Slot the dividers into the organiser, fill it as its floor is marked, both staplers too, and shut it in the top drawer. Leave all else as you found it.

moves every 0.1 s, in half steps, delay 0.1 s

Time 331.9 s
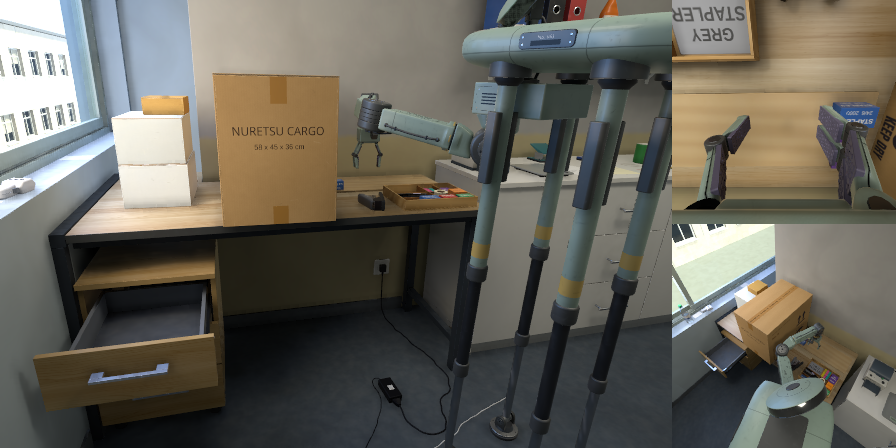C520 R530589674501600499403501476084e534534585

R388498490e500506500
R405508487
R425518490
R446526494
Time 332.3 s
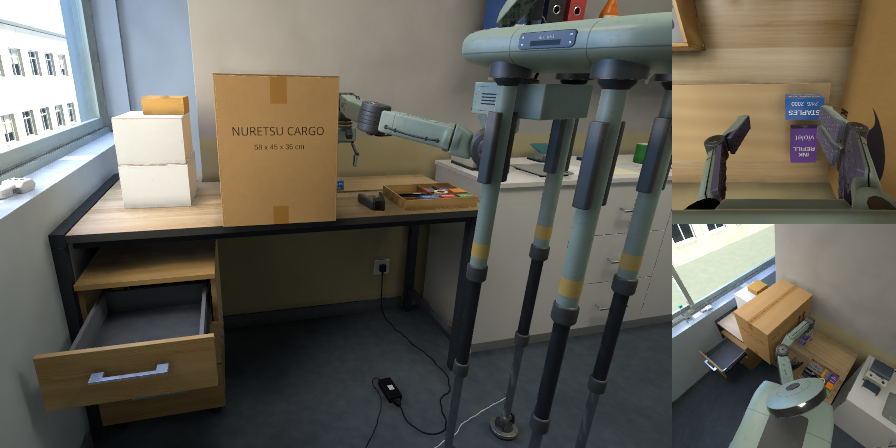C520 R511590672501600499403501476084e534535585

R463526494
R480518497501498501500
R494506500
hold
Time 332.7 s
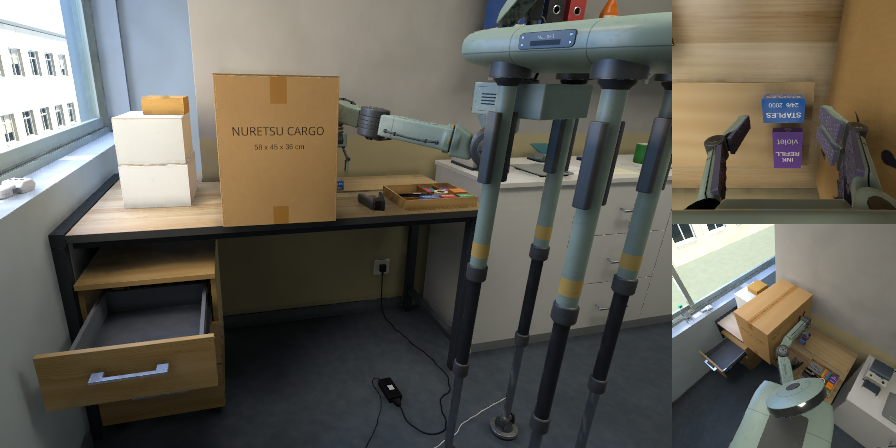C520 R504595671501600500403501475084e534539586

hold
R501520501
R503542500500500503500
R503548500e496514496
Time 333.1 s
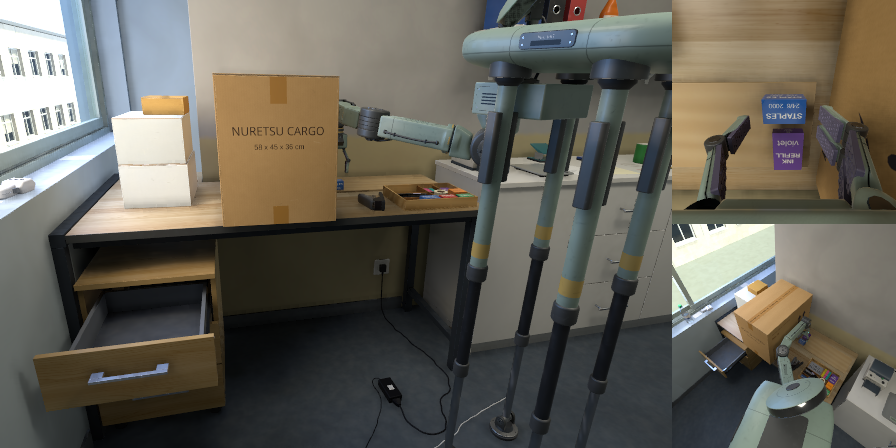C520 R505597671500600500403500475084e534540586

R501536501500500500477
R500518500
hold
hold
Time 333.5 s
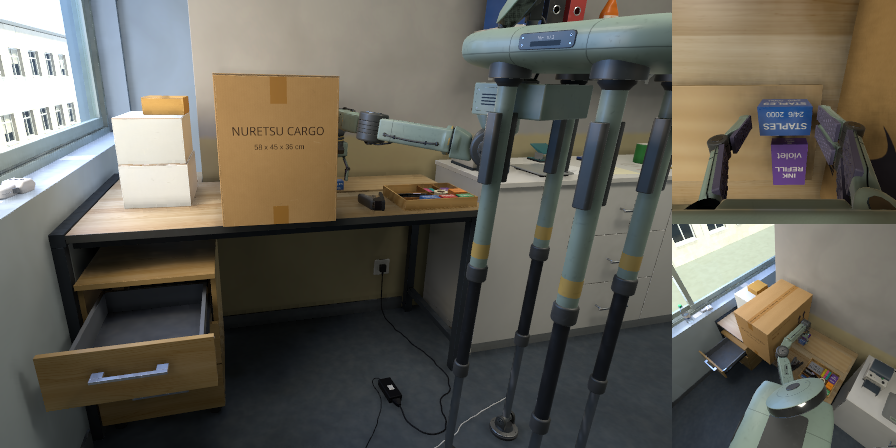C520 R505604671499600500403499475077e533543585

hold
hold
R500500500500500500493
hold
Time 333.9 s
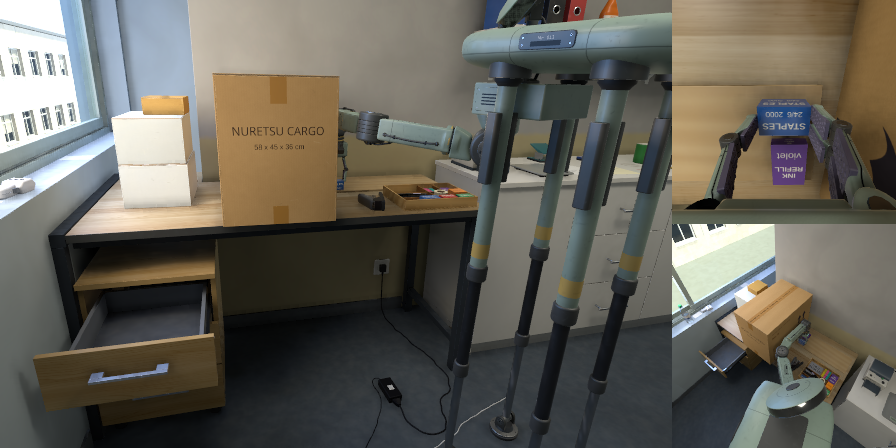C520 R505604671499600500403499475064e533543585

R500496500
R500474500
R504450501
R523440503500500500505
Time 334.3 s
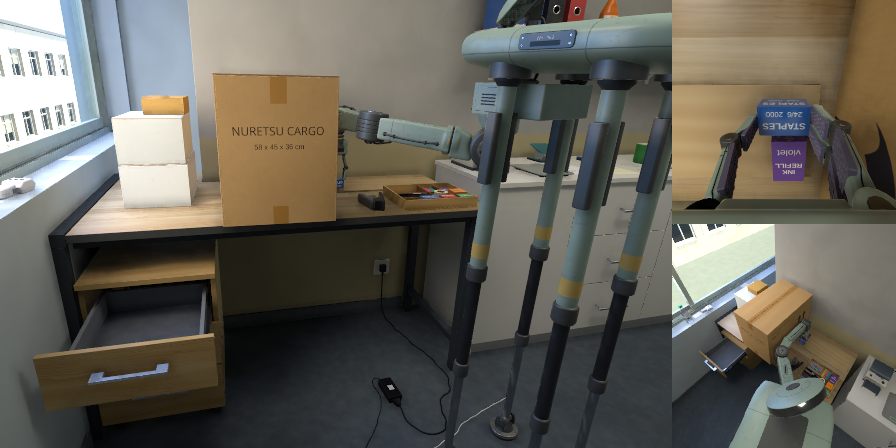C520 R505600671499600500403499475064e533542585

R547446507
R581466513e501474496
R610484517e503478497
R624496517e504488504
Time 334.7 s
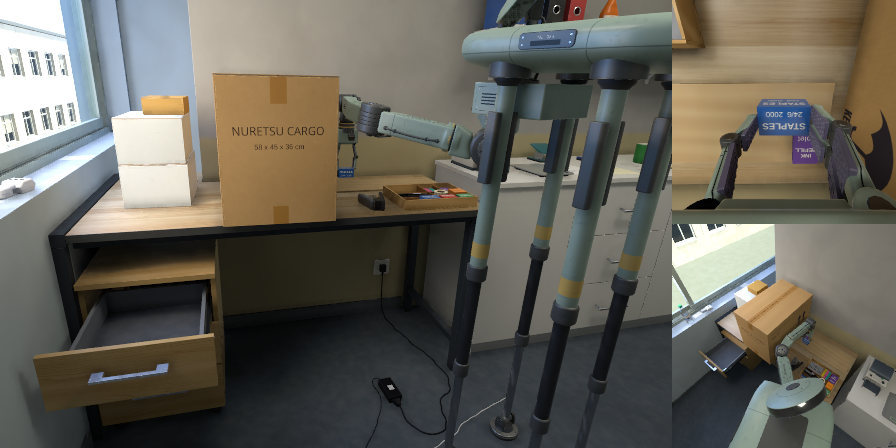C520 R518591673499600500403499475064e534536584

R626496518e507494513
R624496520e513490524
R627496520e517490531
R626496518e520492534
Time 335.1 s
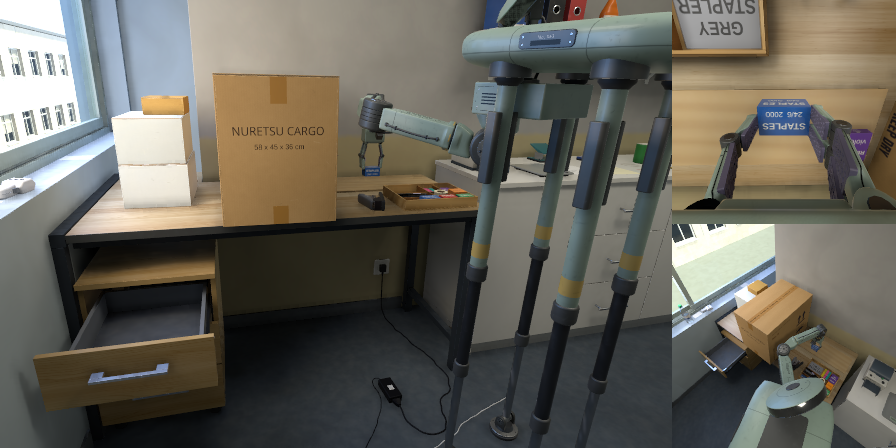C520 R545590677499600500403499475064e535533586

R623496518e524490538
R623496518
R624494520
R626494518e540494554
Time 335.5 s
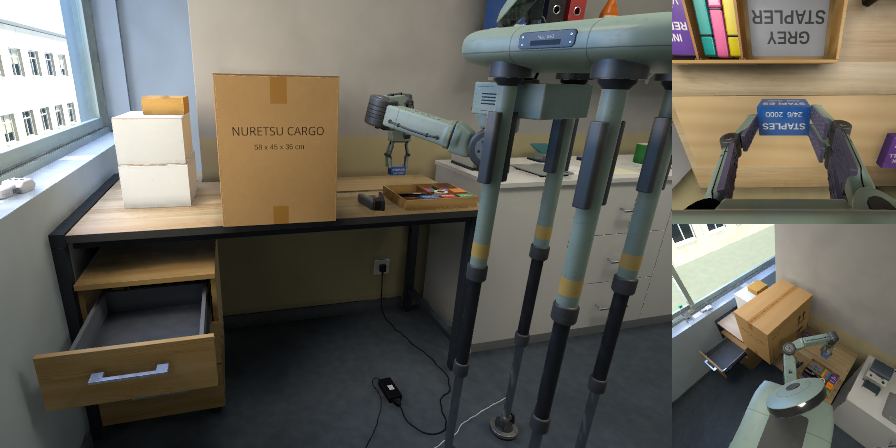C520 R573589681499600500403499475064e541531595

R619496509e538492547
R602496475e520488520
R574494438e494484486
R521492408e463486446
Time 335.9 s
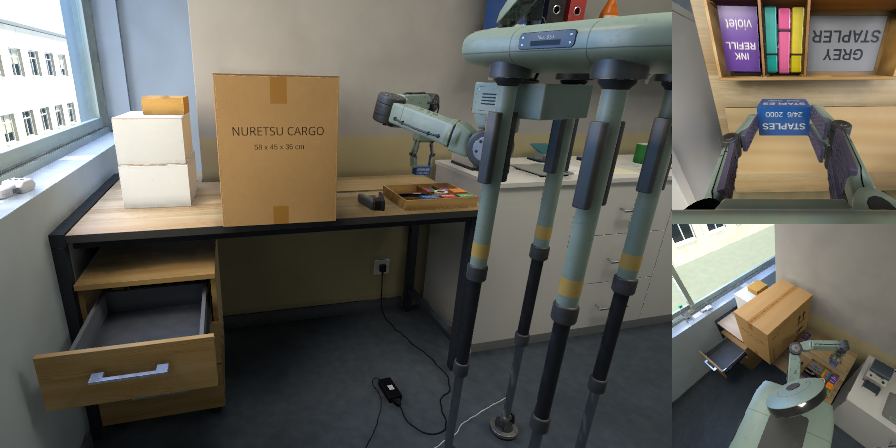C520 R597588679499600500403499475064e548529604

R476494388e442490414
R453496383e438494395
R449498378e444498387
R449498381e453498383
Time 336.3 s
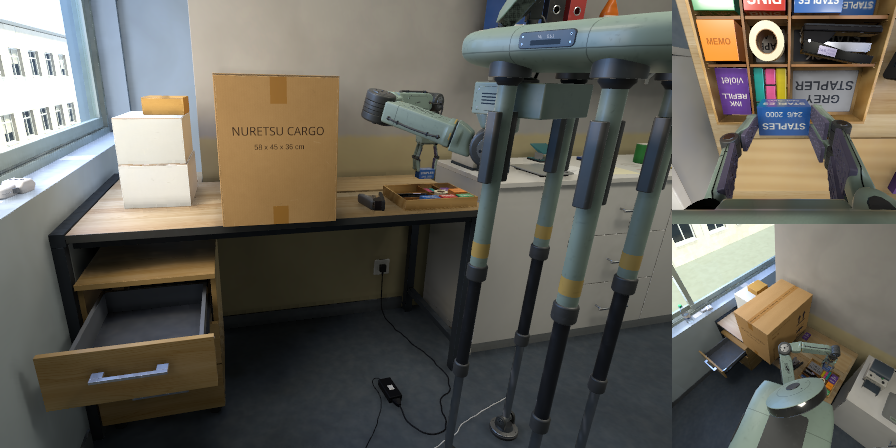C520 R591587652499600501403500475064e535527581

R449498381497502500500e461504378
R449498384e470504374
R449500387
R458510401
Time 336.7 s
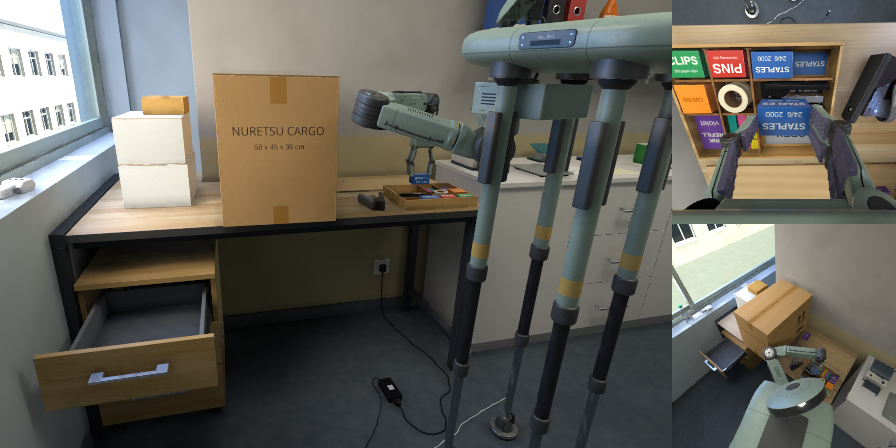C520 R582587630499600501403499476064e529527561

R468520425
R476526448
R483528463
R492518480
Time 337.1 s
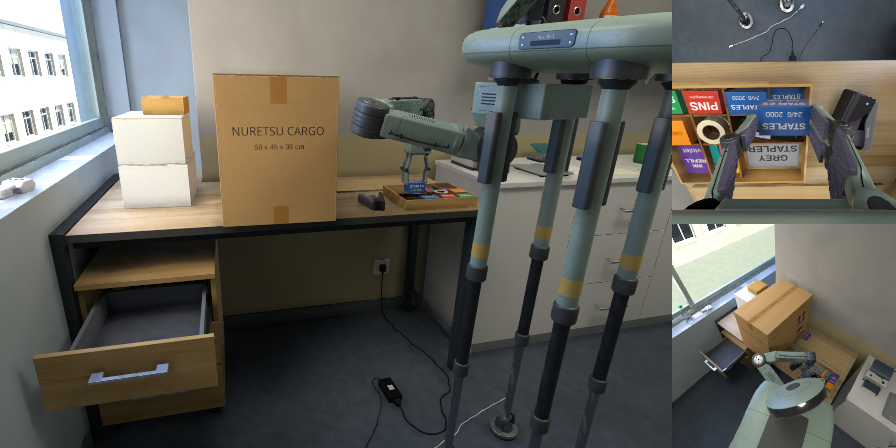C520 R576591615499600500403500476064e527532541

R497506492
R499500499
hold
hold
hold
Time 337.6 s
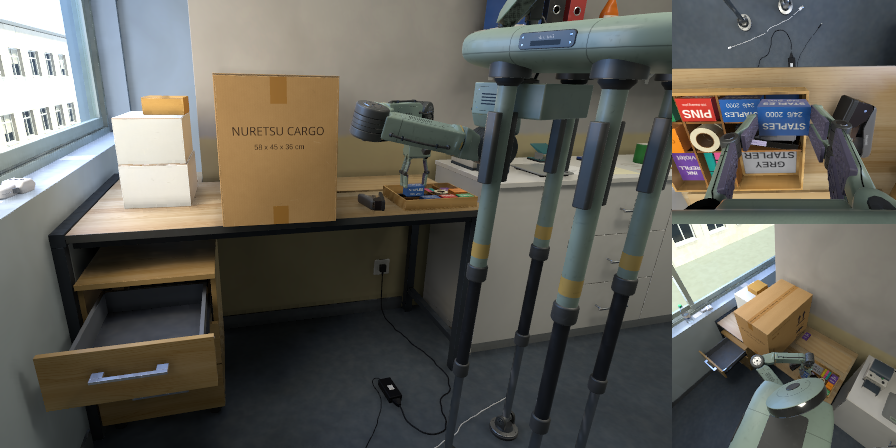C520 R575593613499600500403499476064e527534538

R500514500500498500500e500500500
R501528499501496499500e500508497
R501532499e499516499
R500532500e497518500
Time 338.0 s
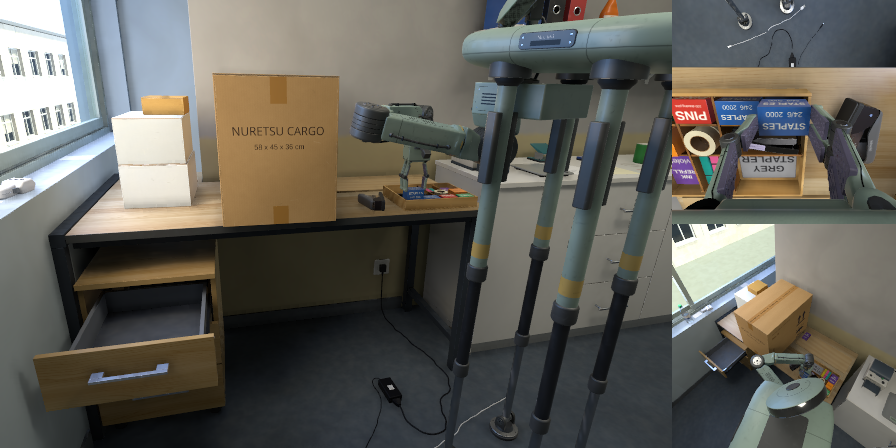C520 R576597613500600500403500475064e527534537

R500532500e499514504
R500528500500500500514
R500516500
hold
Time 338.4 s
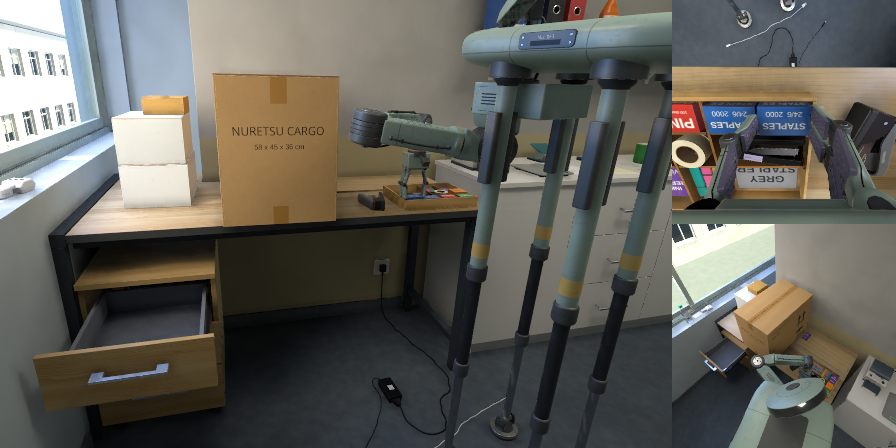C520 R575604613500600500403500475066e526538538

hold
hold
hold
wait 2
R504476510
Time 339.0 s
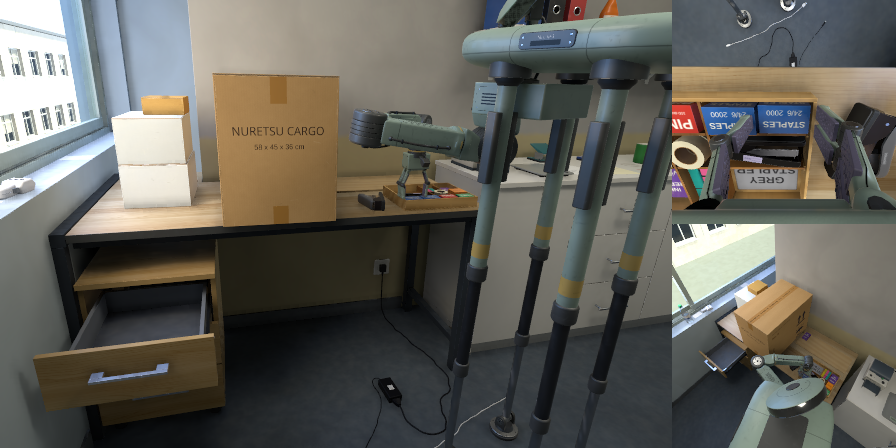C520 R575604613500600500403500475078e526538538

R511454525500500500497
R527460558501500501500
R541480589503500500500e506480613
R551492608504500501500e513482629
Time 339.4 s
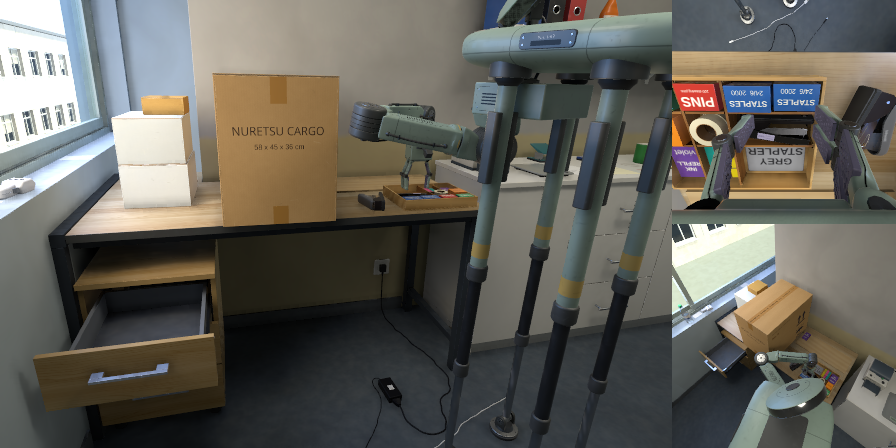C520 R580596622500600501403500474075e526535546

R554494613504500501500e523488630
R555494617506500500500e532496629
R552496617506500500500e538494615
R554496619507500501500
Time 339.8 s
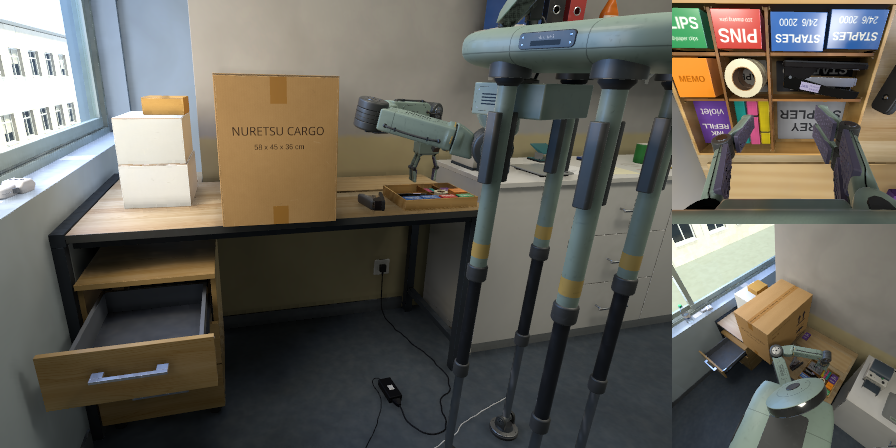C520 R591595647499600503403500475075e531532574

R554494619507500501500
R547494620507500501500
R530496617507500501500e556502582
R483496602507500501500e534502545
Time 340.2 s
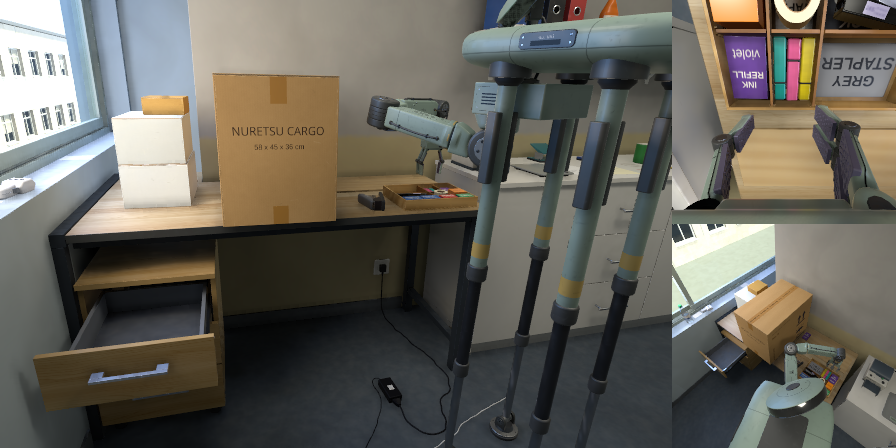C520 R602594673498600507403500475075e542532598

R429496576510500501500e504506507
R390496545510500501500e476510473
R370498523e463508455
R366498510507500501500e462508450
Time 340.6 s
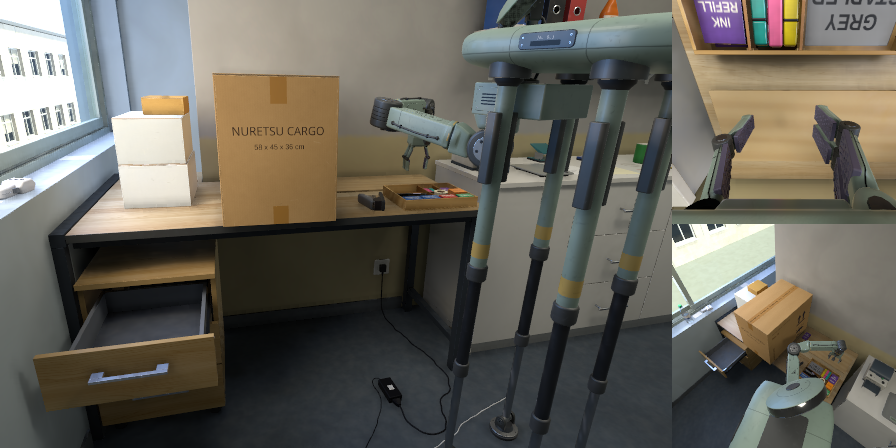C520 R586593687497599511403500475075e545533602

R368500507e466512452
R373498506506500503500e475508463
R371498507506498503500e479508467
R368498507506498503500e483508472
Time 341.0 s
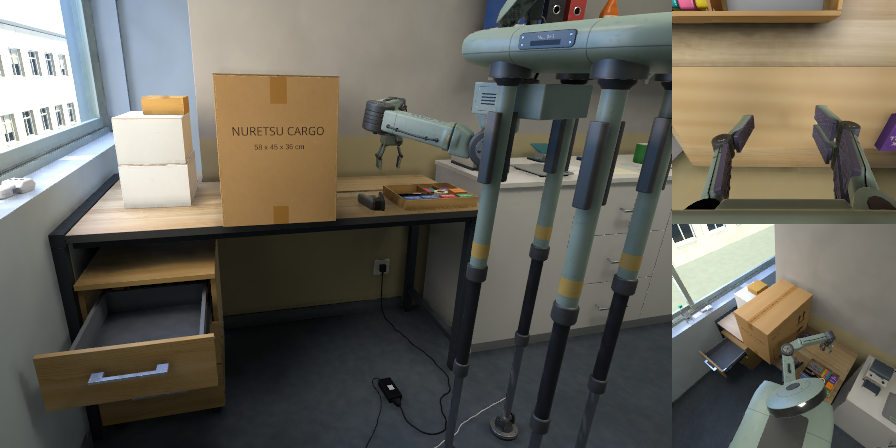C520 R558592689496599515403500475075e538535593

R373498506504500501500e489512483
R373498506504500501500e493512490
R376498506506500503500e496512496
R371500507506500503500e501512507
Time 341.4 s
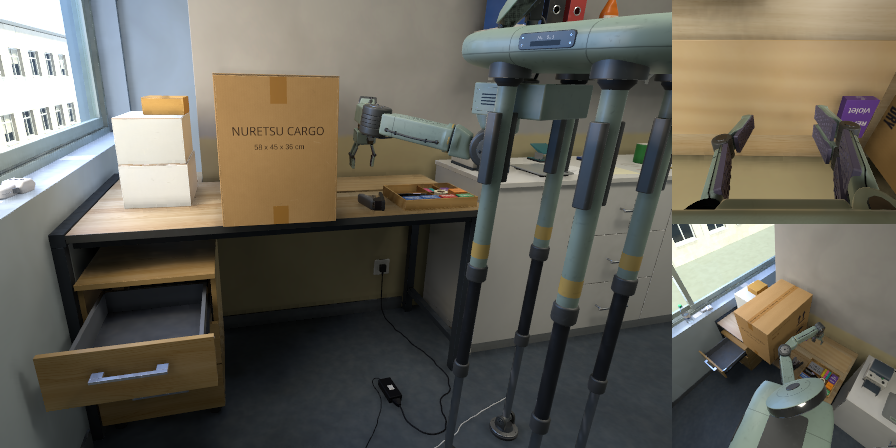C520 R530592690496598518403501475075e536538589

R376502508506500503500e508510520
R397510507
R421520506503500503500
R442528504
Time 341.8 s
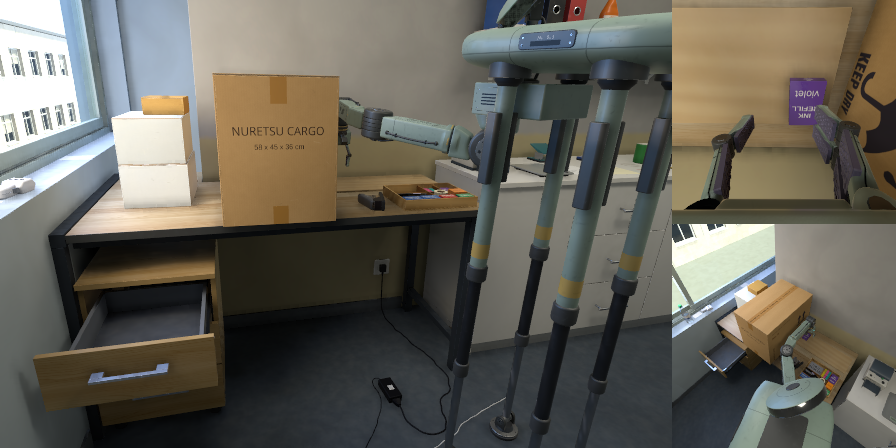C520 R505593692496598521403501475075e537541593

R460530503
R480520503
R494506503
hold
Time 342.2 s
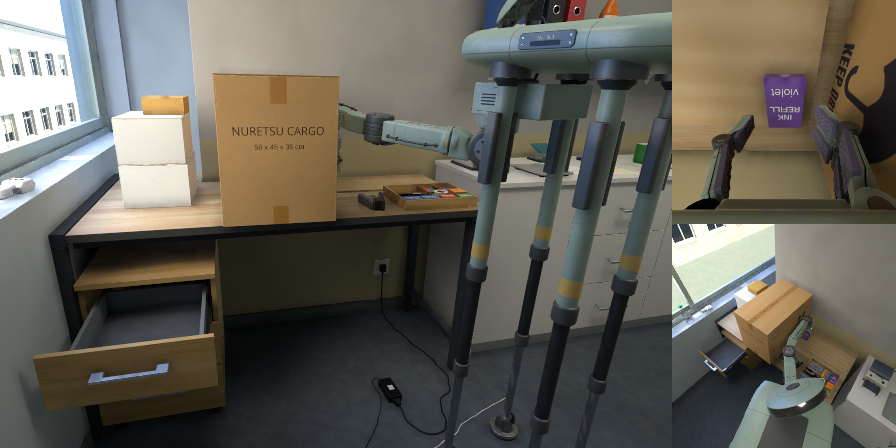C520 R497598692495597522403501475075e540544597

hold
R500524500
R499546501500498500500
R499550501
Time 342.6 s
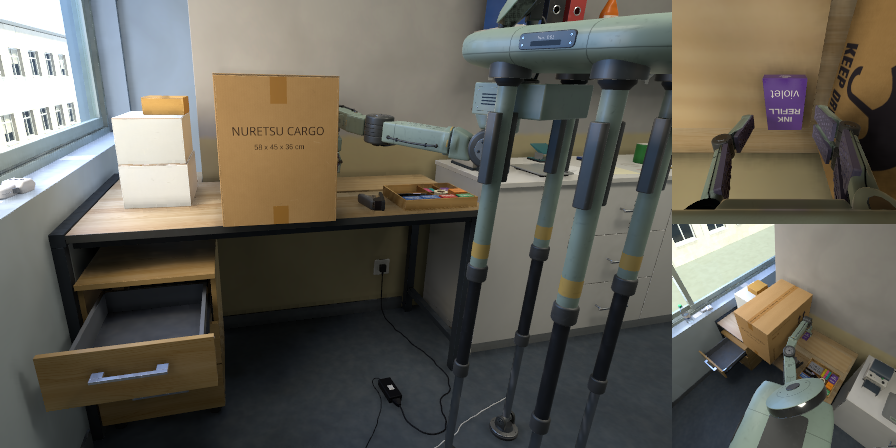C520 R497602692494597522403500475075e539545597

R500540500500500500478
R501522499
R500506500
hold
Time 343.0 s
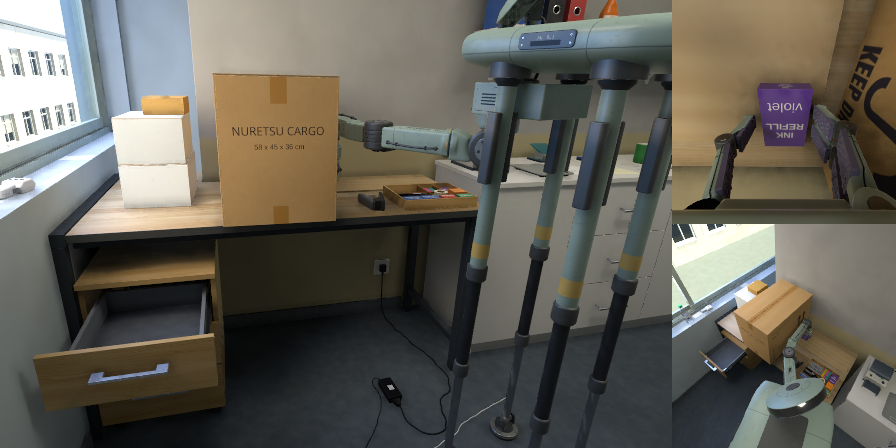C520 R497609692494597522403500474064e539550597

hold
hold
hold
R500500500501500501493
